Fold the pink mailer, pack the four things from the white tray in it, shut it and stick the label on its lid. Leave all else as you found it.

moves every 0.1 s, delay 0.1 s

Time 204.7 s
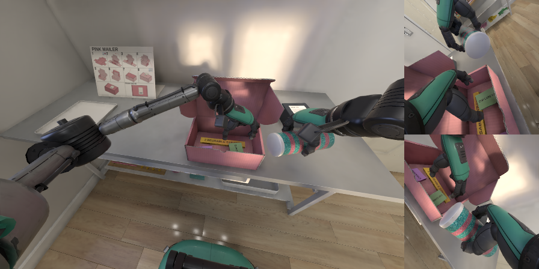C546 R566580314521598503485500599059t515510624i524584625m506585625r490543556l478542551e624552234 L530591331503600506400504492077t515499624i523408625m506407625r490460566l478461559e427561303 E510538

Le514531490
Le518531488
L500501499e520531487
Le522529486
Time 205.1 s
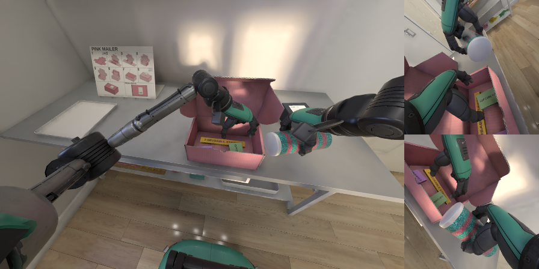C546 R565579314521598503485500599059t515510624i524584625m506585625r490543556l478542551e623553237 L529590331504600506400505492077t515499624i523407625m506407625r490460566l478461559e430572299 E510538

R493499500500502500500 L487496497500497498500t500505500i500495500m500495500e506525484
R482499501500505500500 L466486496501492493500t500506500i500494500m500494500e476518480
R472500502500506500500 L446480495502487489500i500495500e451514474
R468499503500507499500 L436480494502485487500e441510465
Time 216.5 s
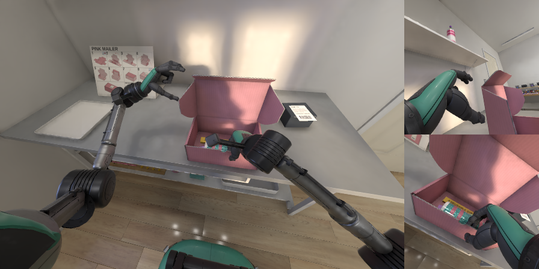C546 R524601319487599509518493598013t515531624i524559626m506560625r490540566l479539560e591592249 L477562369595530495471588463089t515505624i524401625m506401625r490460566l478461559e426588285 E510538

Rt500503500i500499499m500495500
Rt500503500i500500499m500499500
Rt499503501m500501500
Rt499503500
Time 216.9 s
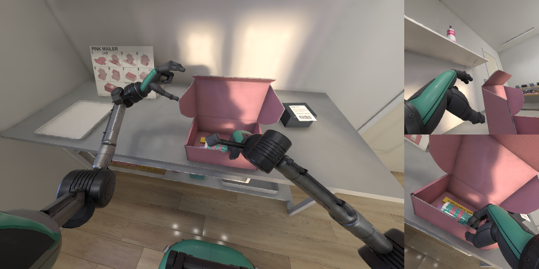C546 R524601319487599509518493598007t516535624i524557625m506556626r490540566l479539560e591592249 L477562369595530495471588463089t515505624i524401625m506401625r490460566l478461559e426588285 E510538

Rt500504500i500501500
Rt500505500
Rt500505500
Rt500504500
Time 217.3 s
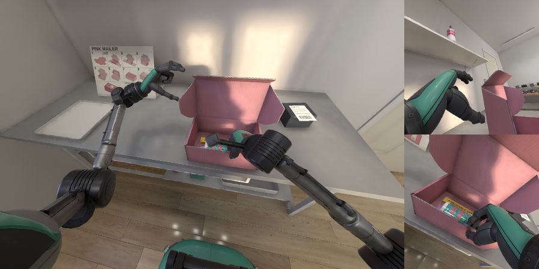C546 R524601319487599509518493598004t515539624i524558625m506558626r490540566l479539560e591592249 L477562369595530495471588463089t515505624i524401625m506401625r490460566l478461559e426588285 E510538

Rt500504499i499498500m500496499r500500499
Rt501511495i499494498m499492497r500500497l500500498
Rt502518492i498490497m499489495l501500497
R500499500t502519491i498490496m499489494r500500497
R500495502499500500500r500500497l501501497
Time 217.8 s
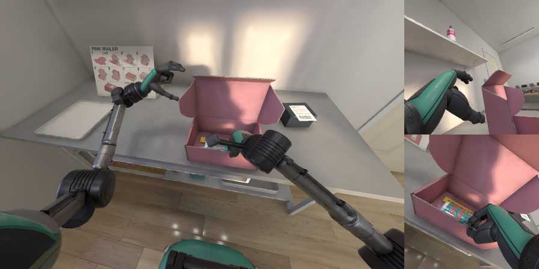C546 R524601319487599509518493598000t515543624i523556625m506556625r490540564l479539558e591592249 L477562369595530495471588463089t515505624i524401625m506401625r490460566l478461559e426588285 E510538

R500492504m500490495
R501491505498500500500i499492497r500500497l500500498
R501491504r500500497l500500498
R501491504498501501500
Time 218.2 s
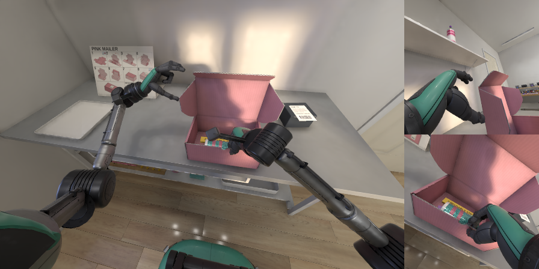C546 R524598321487599507518496598000t515543623i523556625m507556625r490540560l479540554e590591252 L477562369595530495471588463089t515505624i524401625m506401625r490460566l478461559e426588285 E510538

R501492504t502518492r500501497l500501498
R501493503498500500500
R500493503
R500493503499500500500r500501499l500501498
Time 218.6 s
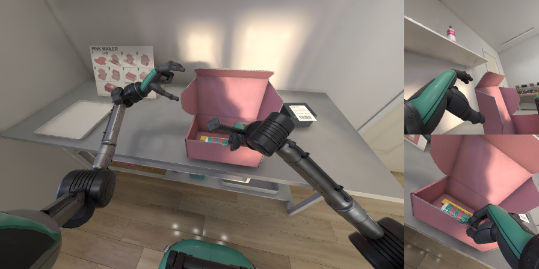C546 R525596322487599504518498598000t515543623i523556625m507556625r490541557l478541552e589590254 L477562369595530495471588463089t515505624i524401625m506401625r490460566l478461559e426588285 E510538

R501494503
hold
Rr500501499
hold
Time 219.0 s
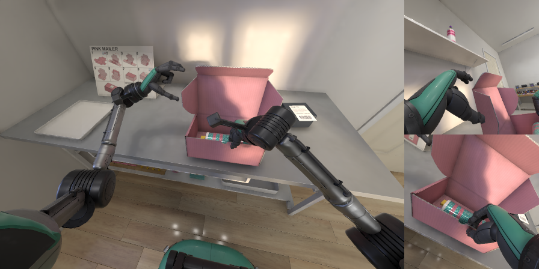C546 R525595323487599504518499598000t515543623i523556625m507556625r490542557l478541551e588589256 L477562369595530495471588463089t515505624i524401625m506401625r490460566l478461559e426588285 E510538

hold
hold
hold
R500499499
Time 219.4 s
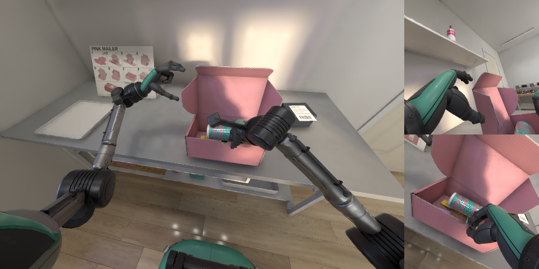C546 R525595323487599504518499598000t515543623i523556625m507556625r490543556l478541551e588589256 L477562369595530495471588463089t515505624i524401625m506401625r490460566l478461559e426588285 E510538

hold
hold
R500503496
R499507493502500500500
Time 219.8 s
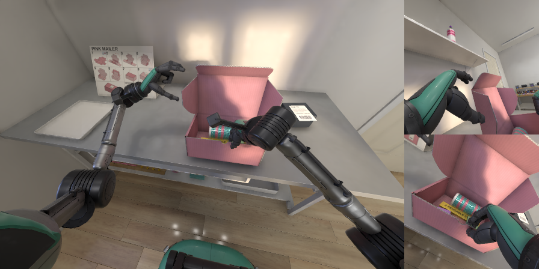C546 R525595323487599504518499598000t515543623i523556625m507556625r490543556l478541551e588589256 L477562369595530495471588463089t515505624i524401625m506401625r490460566l478461559e426588285 E510538

R499509493
R499508494502500499500
R499507494502500499500e506500493
R499507495502500500500e506500493
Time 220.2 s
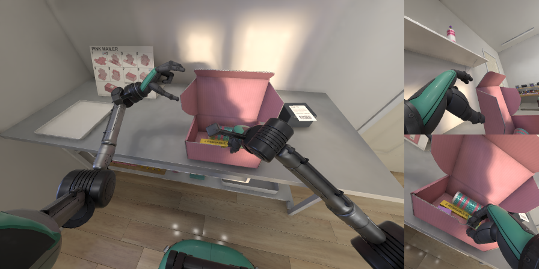C546 R524598321487599507518496598000t515543623i523556625m507556625r490543556l478541551e589591252 L477562369595530495471588463089t515505624i524401625m506401625r490460566l478461559e426588285 E510538

R500506496502500500500
R499506496t501513495i499494498m499492496
R499504497501500500500t500504499i500498500m499497499
Rt500499500i500501500m500501500
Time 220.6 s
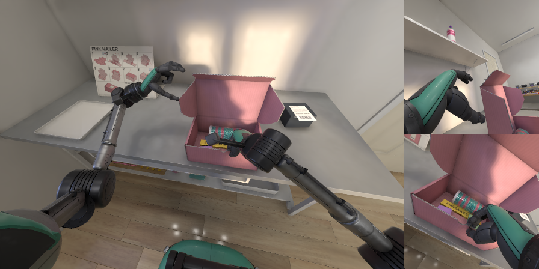C546 R524601319488599509518494598000t515543624i524556625m507556625r490543556l478541551e591591250 L477562369595530495471588463089t515505624i524401625m506401625r490460566l478461559e426588285 E510538

Rt500499500i500502500
Rt500499500i500502500m500502500
Rt500498500i500502500m500502500
Rt500494500i500504500m500505500r500499501l500499501
Rt500493500i500503500m500503500r500497503
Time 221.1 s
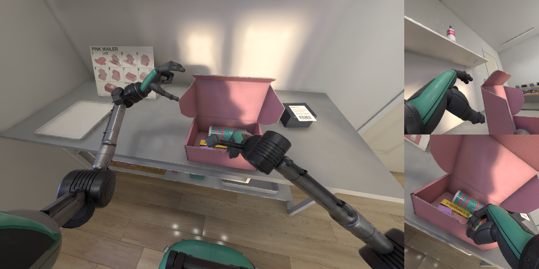C546 R524601319487599509518493598003t515540624i524559625m507558625r490543556l478541551e591591249 L477562369595530495471588463089t515505624i524401625m506401625r490460566l478461559e426588285 E510538

Rt500494500r500498506l500499504
Rm499500500l501499504
R501497500500499500500t500496500i500502500m499502500r500500503l501499506
R503484500500496499500t500491500i500507500m500508500r500500502
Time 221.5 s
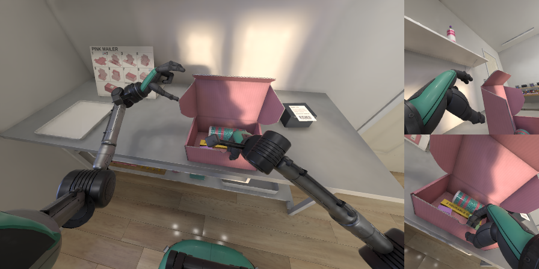C546 R524601319487599509518493598013t515533624i524561625m507561625r490540561l478540554e591591249 L477562369595530495471588463089t515505624i524401625m506401625r490460566l478461559e426588285 E510538

R506470501499491498500t500486500i500513500m500513500r500500502l500499504
R512467501499484497500t500483500i500516500m500516500r500500502l500500502
R519471500500477497500t500482500i500518500m500517500r500500502
R528477497503472497500t500482500i500518500m500518500r500500502
